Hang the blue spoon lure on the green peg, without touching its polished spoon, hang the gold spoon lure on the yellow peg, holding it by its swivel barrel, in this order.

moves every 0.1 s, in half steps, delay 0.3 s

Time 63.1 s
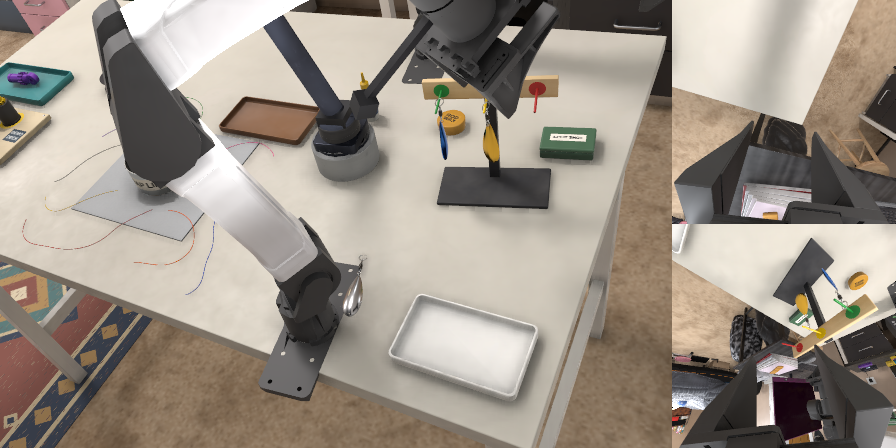C545 R518609391539586532448493585075 L588636472499600500536500593075

hold
hold
hold
hold
hold
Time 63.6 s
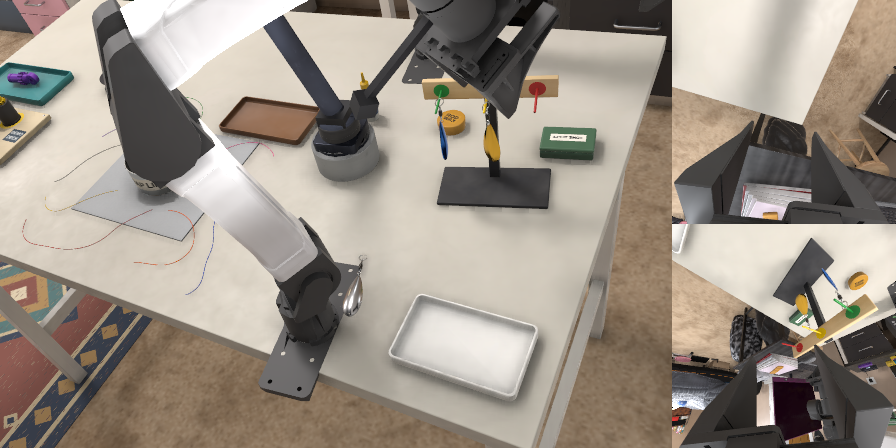C545 R518609391539586532448493585075 L588636472499600500536500593075

hold
hold
hold
hold
hold
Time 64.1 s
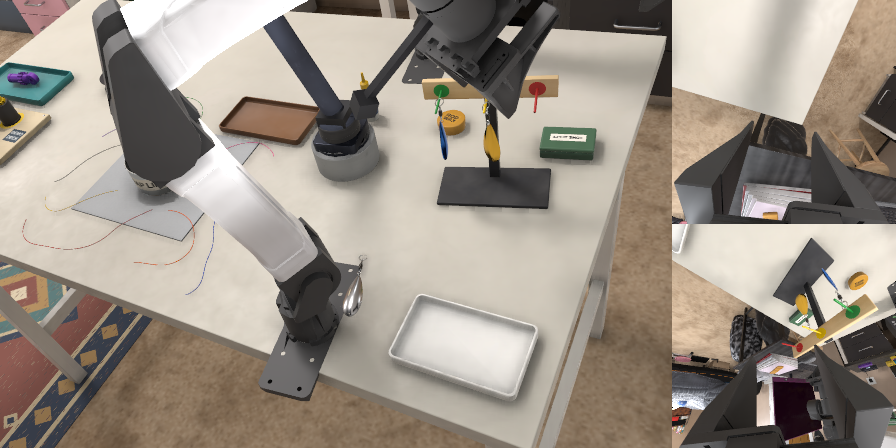C545 R518609391539586532448493585075 L588636472499600500536500593075

done
